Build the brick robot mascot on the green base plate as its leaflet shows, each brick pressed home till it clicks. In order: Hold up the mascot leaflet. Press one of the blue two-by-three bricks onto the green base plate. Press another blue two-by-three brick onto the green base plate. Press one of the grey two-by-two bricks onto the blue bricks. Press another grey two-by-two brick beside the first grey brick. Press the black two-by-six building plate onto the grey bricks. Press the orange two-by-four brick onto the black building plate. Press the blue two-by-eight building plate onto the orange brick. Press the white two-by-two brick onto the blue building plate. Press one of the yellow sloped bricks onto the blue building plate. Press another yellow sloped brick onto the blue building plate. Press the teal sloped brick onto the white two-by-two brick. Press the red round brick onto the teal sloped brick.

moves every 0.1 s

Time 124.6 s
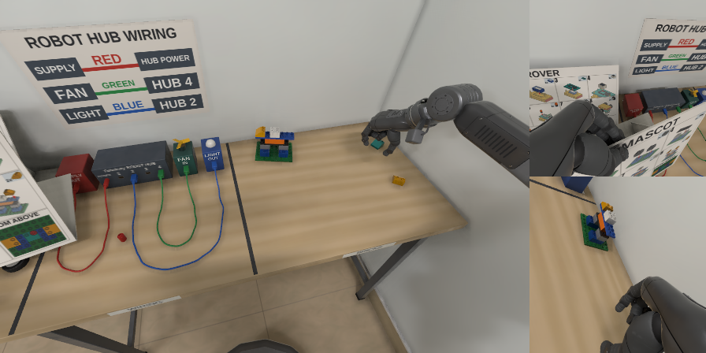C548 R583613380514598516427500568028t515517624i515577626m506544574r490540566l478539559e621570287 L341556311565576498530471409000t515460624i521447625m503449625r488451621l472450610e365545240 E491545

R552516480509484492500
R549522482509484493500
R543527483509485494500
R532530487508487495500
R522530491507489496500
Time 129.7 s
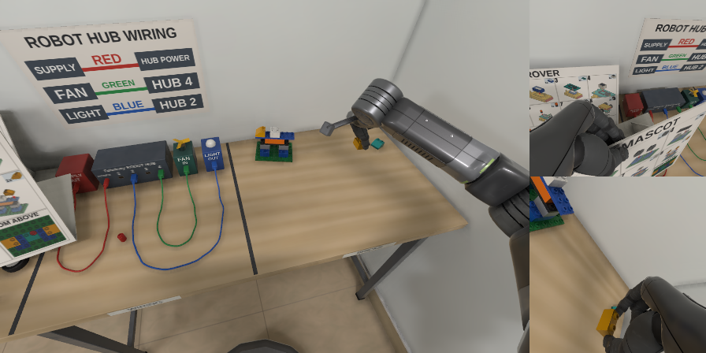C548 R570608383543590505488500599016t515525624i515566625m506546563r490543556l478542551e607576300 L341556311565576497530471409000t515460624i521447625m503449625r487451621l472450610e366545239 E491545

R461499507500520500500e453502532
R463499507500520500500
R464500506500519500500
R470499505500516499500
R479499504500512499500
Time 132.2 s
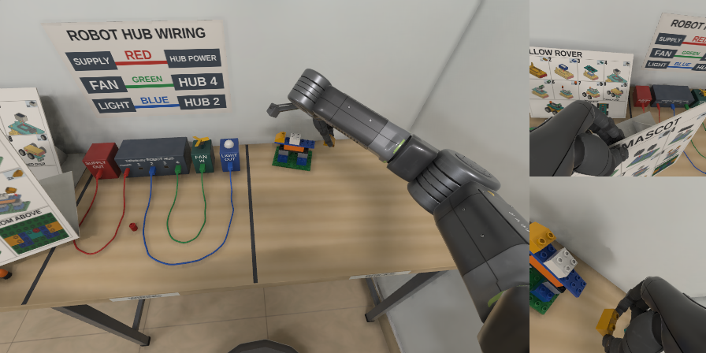C548 R548609386542590488526500596016t516525624i515566625m506546563r490543556l478542551e579577315 L341556311565576498531471410000t515460624i521448625m504449624r487451621l472450610e365545239 E491545

hold
hold
hold
R501498500
R500492501
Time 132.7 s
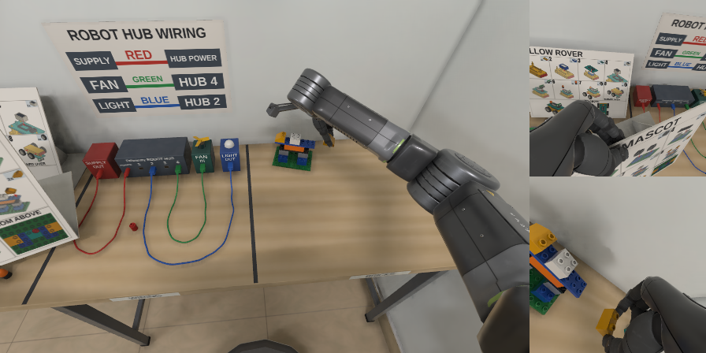C548 R548608386543590488526500596016t516525624i515566625m506546563r490543556l478542551e579577315 L341556311565576498531471410000t515460624i521448625m504449624r487451621l472450610e366545239 E491545

R497486505
R489487515500499500500
R481493524500498500500
R477506528500497500500
R481517525501497500500
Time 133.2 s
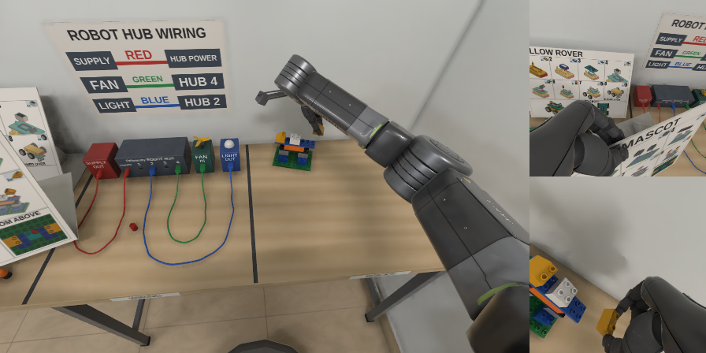C548 R540607396543590489524501597016t516525624i515566625m506546563r490543556l478542551e569573319 L341556311565576498531471410000t515460624i521448625m504449624r487451621l472450610e366545239 E491545

R488525516501497500500
R495526508
R499523502501498501500
R500517500
R501509499
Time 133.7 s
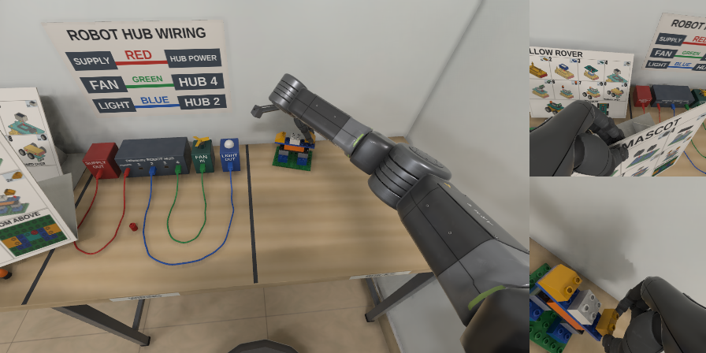C548 R537617400543590491521500598016t516525624i515566625m506546563r490543556l478542551e563577319 L341556311565576498531471410000t515460624i521448625m504449624r487451621l472450610e366545238 E491545

Lm501510494
R501500499
hold
Rt500518495
hold
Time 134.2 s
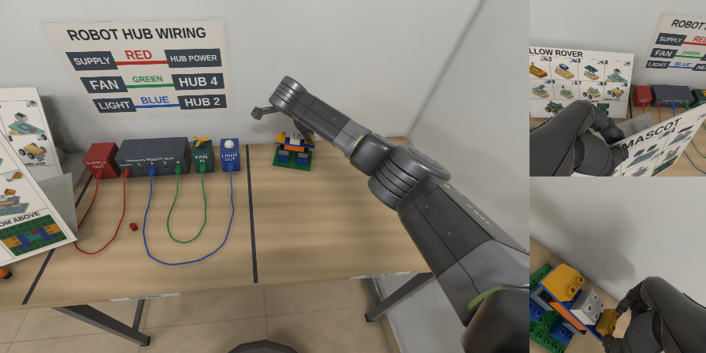C548 R537618400543590491521500598016t516525624i515566625m506546563r490543556l478542551e563578319 L341556311565576498531471410000t515460624i521448625m507449624r487451621l472450610e366545239 E491545

hold
R502498499
hold
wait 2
R502501498501500499500
R502502497501501499500
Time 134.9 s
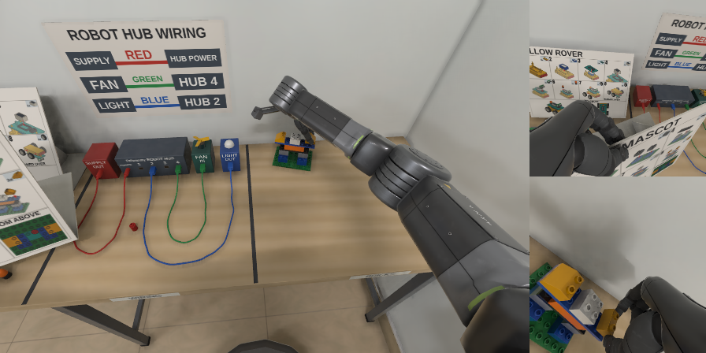C548 R538618400543590491521500598016t515525624i515566625m506546563r490543556l478542551e563578318 L341556311565576498531471410000t515460624i521448625m507449624r487451621l472450610e366545239 E491545

R502504497
R502503499 Lt504462478m498511494
R501502499
hold
Rt503518495 Lm502508496
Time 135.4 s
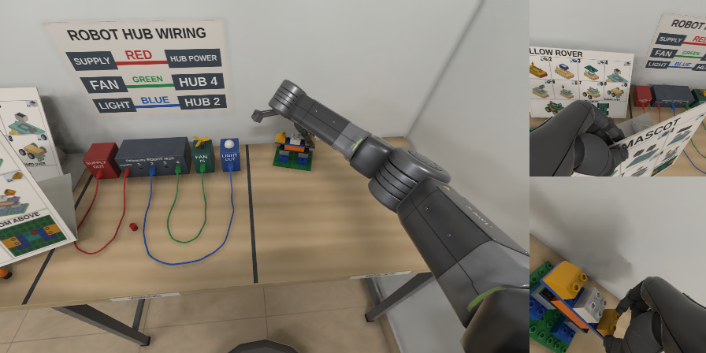C548 R538619399544590491522499598016t515525624i515566625m506546563r490543556l478542551e563579318 L341556311565576498531471410000t515460624i521448625m502450624r487451621l472450610e366545239 E491545

hold
hold
R501501499t504529490i505472489m500499501r500500501
R501502499t506542480i508460479
R500504498t506544479i506458477 Lm502509495
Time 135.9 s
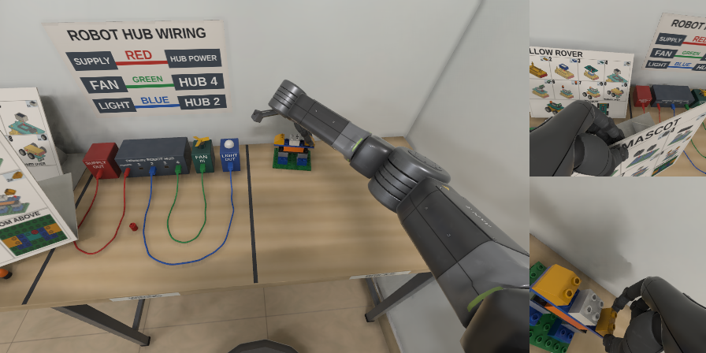C548 R538619399544590492522499598014t516526624i523566626m506545563r490543556l478542551e563579318 L341556311565576498531471410000t515460624i521448625m503449624r487451621l472450610e366545239 E491545

R500507498i499458476
R501508498t511542479i506457476m500500499r500500499
R501509498t513542479i508458477
R501512497 Lm500510494
R501513497
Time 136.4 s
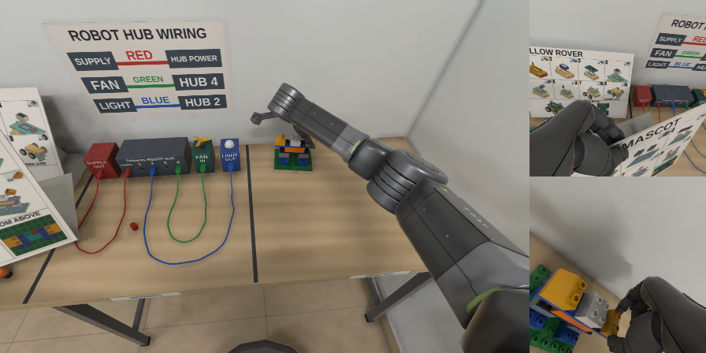C548 R537621400544590492521498598013t510528623i515567625m506545563r490543556l478542551e563580319 L341556311565576498531471410000t515460624i521448625m504449624r487451621l472450610e366545240 E491545

R502512498499500500500
Rt510541480 Lm503508496
hold
hold
R502513497499500500500 Lm501510495
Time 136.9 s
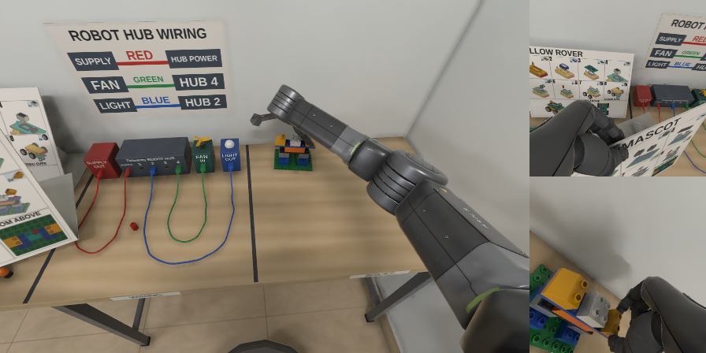C548 R537621400544590493521497598013t509529623i515568625m506545563r490543556l478542551e563580319 L342556311565576498531471410000t515460624i521448625m504449624r487451621l472450610e366545240 E491545

R501514496500500500500
hold
R502513497
R502513497498500500500
hold
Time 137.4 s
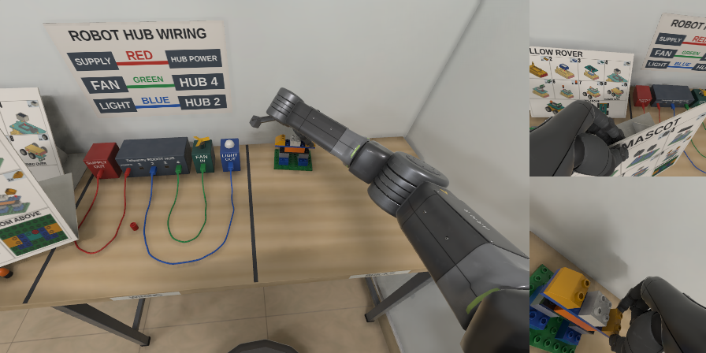C548 R537622399544589495521495598012t508530622i514569625m506545563r490543556l478542551e563581318 L341556311565576498531471410000t515460624i521448625m503449624r487451621l472450610e366545240 E491545

hold
R503508498
R503503499t509531488i507464486
R503501499t503511497i502487497e500496502
R502500499t499500500i500501500
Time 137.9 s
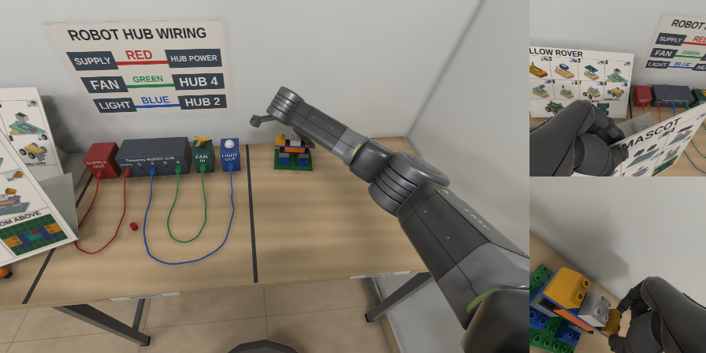C548 R537621399544589495521495598013t508529623i515569625m506545563r490543556l478542551e564580318 L341556311565576498531471410000t515460624i521448625m503449624r487451621l472450610e366545239 E491545

R502500498t499500499i500502500
Rt500499499i500502500
Ri500502500
R502497499t500496500i500504500m500500501r500500501
R504490499500499500500t503489501i500509500m500499505r500500503l500500503
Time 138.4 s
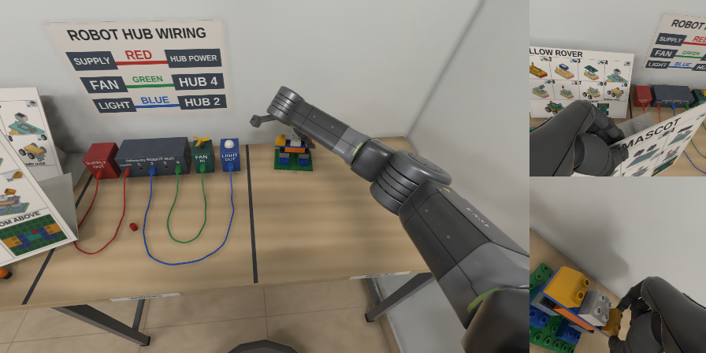C548 R537621398544589493521497598018t508526622i514573625m506545563r490543556l478542551e564580318 L341556311565576498531471410000t515460624i521448625m503449624r487451621l472450610e366545239 E491545

R510482499500498500500t505490502i500507500m500500506r500499504l500499503
R526483498500494501500t506493502i501503500m500500506r500498507l501498506
R542489497499490501500i500498500m500500506
R554495496499488500500m500499505r500500503l500500503
R557498496499487500500t501500500i500498500r500500502l500500502e554499482
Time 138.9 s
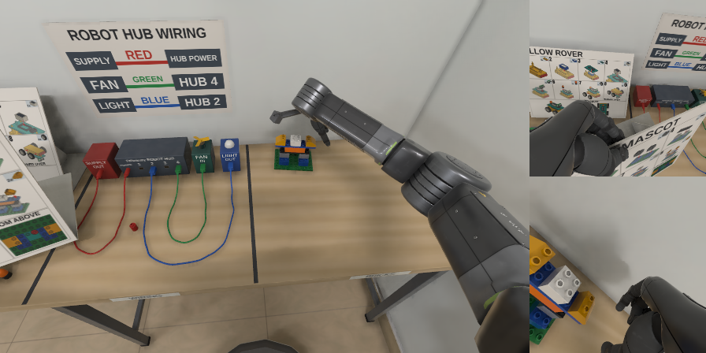C548 R549616398544590497511497599030t514517624i515578625m506544571r490541563l479540557e580579314 L341556311565576498531471410000t515460624i521448625m503449624r487451621l472450610e366545239 E491545

R557499496500487501500m500500502r500500502e553496479
R556499496500487501500r500499502l501499502
R556499496500487500500t501500500
R557500496499487500500r500499501
R557501496499487500500
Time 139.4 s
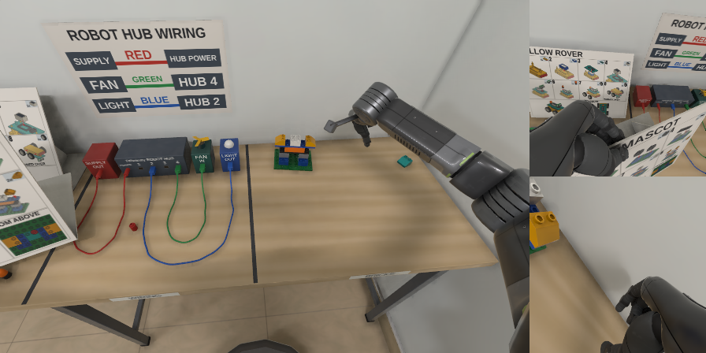C548 R579616396544589508486498599029t515517624i515577625m506544574r490541566l479539559e604577302 L341556311565576498531471410000t515460624i521448625m503449624r487451621l472450610e366545239 E491545

R557503496499487501500
R557506496499487501500
R556510496500488501500
R553516496500488500500
R546521497500488500500
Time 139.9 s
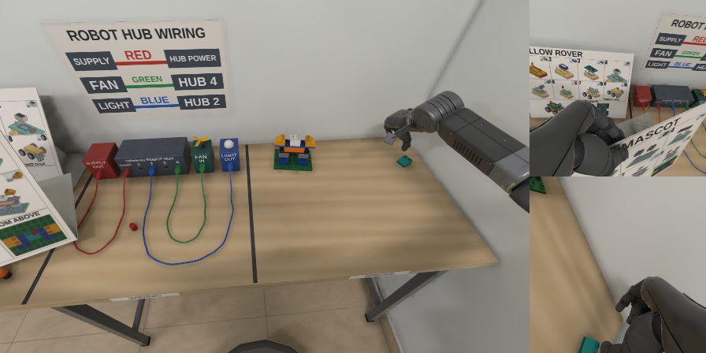C548 R606620395541590516465499594029t515517624i515577625m506544574r490540566l479539560e617574291 L341556311565576498531471410000t515460624i521448625m503449624r487451621l472450610e365545239 E491545

R536525498500489500500
R525526498500491500500e503502495 Lt503462478m502510494
R513523498500494500500
R506516499500496500500
R502509498
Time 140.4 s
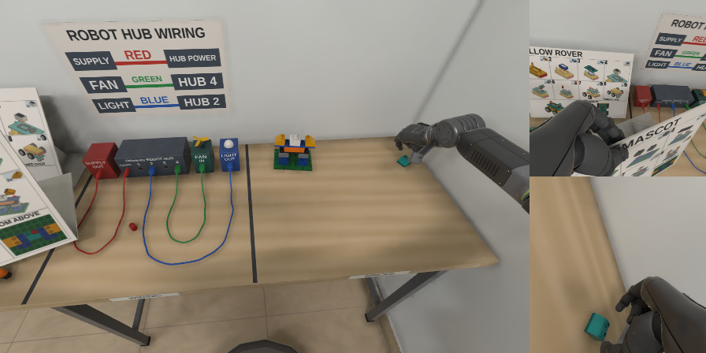C548 R617631395538590521453500588029t515517624i515577625m506544574r490540566l479539560e618576288 L341556311565576498531471410000t515460624i521448625m505449624r487451621l472450610e365545239 E491545

R501503499
hold
hold
R500499499
R501502500
R502507501500499500500
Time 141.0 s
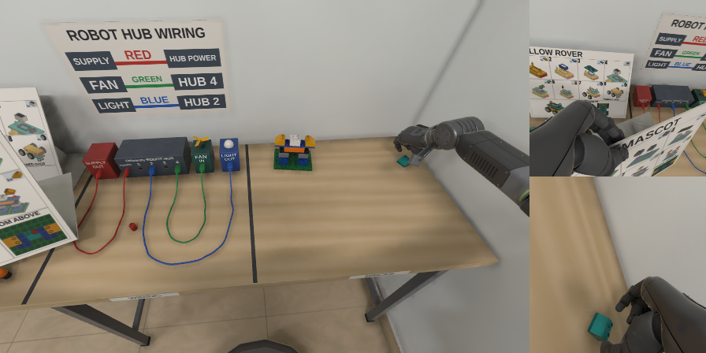C548 R617632395538590521452500588029t515517624i515577625m506544574r490540566l479539560e618576288 L341556311565576498531471410000t515460624i521448625m505449624r487451621l472450610e365545239 E491545

R503510502
R504511503
R504509503
R504508501
R503506500t500506500i500495500
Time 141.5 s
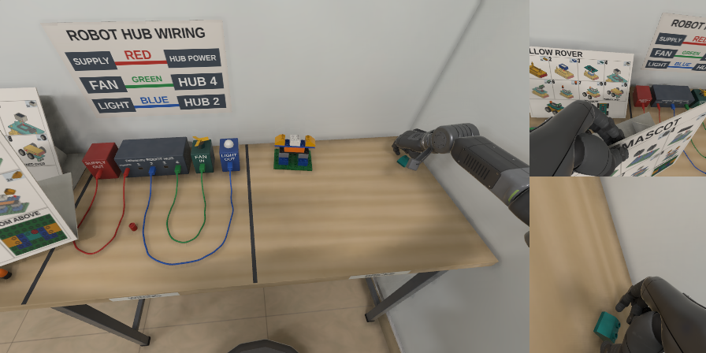C548 R619638396538590521451500587029t515517624i515577625m506544574r490540566l479539560e616579290 L341556311565576498531471410000t515460624i521448625m505449624r487451621l472450610e365545239 E491545

R503504500t500511500i500489500
R502502500t500512500i500488500
Rt500511500i501488500
Rt500500499i500497500
Rt501506498i502493498m500500499r500500499l500500499
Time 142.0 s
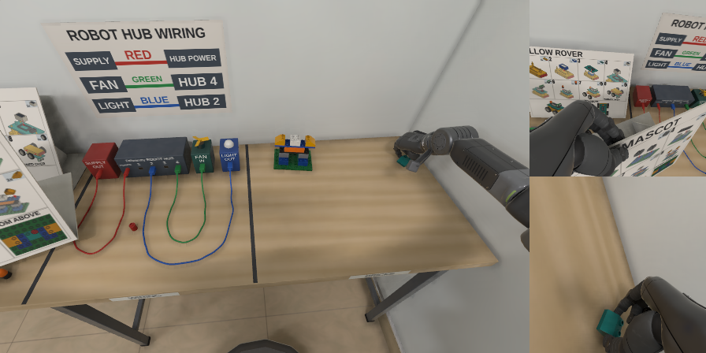C548 R619639397538590521451500587016t515525625i515568626m506544574r490540566l479539560e615579291 L341556311565576498531471410000t515460624i521448625m505449624r487451621l472450610e365545239 E491545

Rt501512496i502487496m500500497r500500497l500500497
Rt502518495i503484495l501500497
Ri502485495m500500497r500500497
R500500500t502518495i502484495m500500497r500500497l501501497
Rm500500497
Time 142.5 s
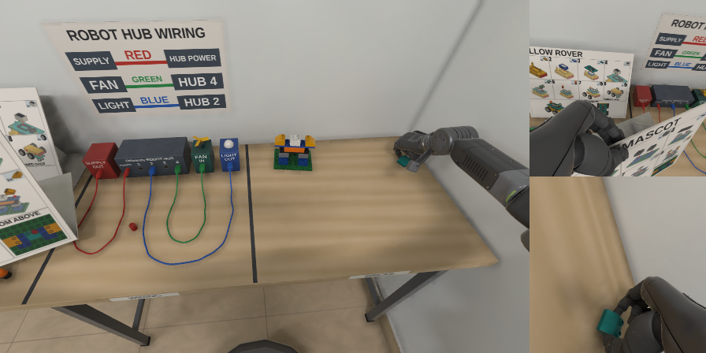C548 R619639397538590521451500587015t515526624i516567625m507544570r490540562l479539556e615579291 L341556311565576498531471410000t515460624i521448625m505449624r487451621l472450610e365545239 E491545

Rm500500497r500500497
Rm500500497r500500497l500500498
hold
Rm500500497r500501497l500500498
R500498499
R500489499500498500500 Lm500511494r502505498
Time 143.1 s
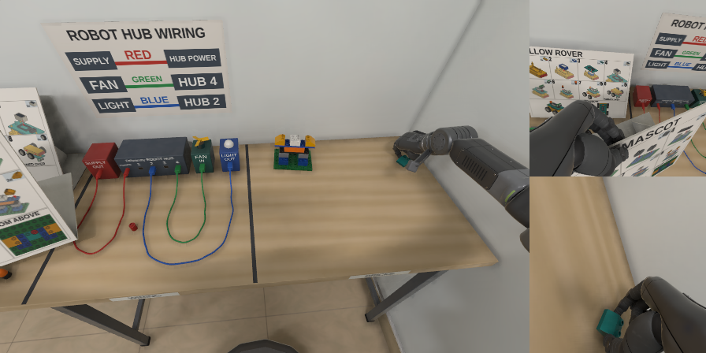C548 R619639397538590521451500587015t515526624i515567625m507544565r490541557l479540552e615579291 L341556311565576498531471410000t515460624i521448625m505449624r487451621l472450610e365545239 E491545

R500477499500496500500m500501498r500501499l500501499
R499462499500492500500
R495452498500489500500
R487449499500487500500t502517496r499501499l500501499
R477452499500486500500
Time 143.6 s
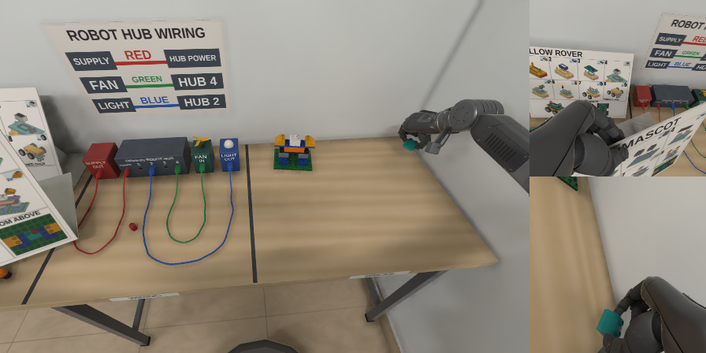C548 R615619397534590528437500578015t515526624i515567625m507545563r490542556l478541551e618573289 L341556311565576498531471410000t515460624i521448625m505449624r488451621l472450610e365545239 E491545

R465463500500486500500
R455475500500486500500e497493506
R448488500500485501500
R446495500500485501500
R446499500500486500500
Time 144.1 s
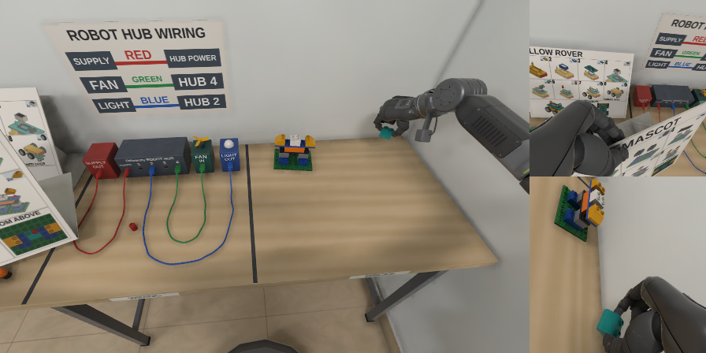C548 R591610397526590535420500559015t516526624i515567625m507545563r490542556l478542551e617571292 L341556311565576498531471410000t515460624i521448625m505449624r488451621l472450610e365545239 E491545

R446499500500486500500
R446499500500486501500 Lt504462478
R446499500499485501500
R447499500500486501500e481502517
R446499500500486500500
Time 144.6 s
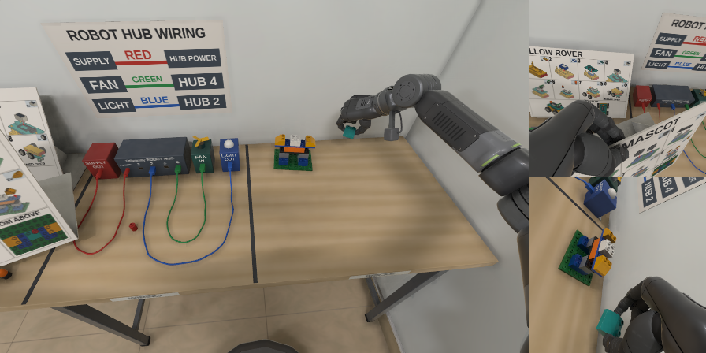C548 R566610398518590540408500540015t516526624i515567625m507545563r490542556l478542551e608574300 L341556311565576498531471410000t516460624i521448625m505449624r488451621l472450610e365545239 E491545

R446499500500486500500
R446500500500485500500
R447500500500486501500
R449499500500486501500
R456500500500488500500
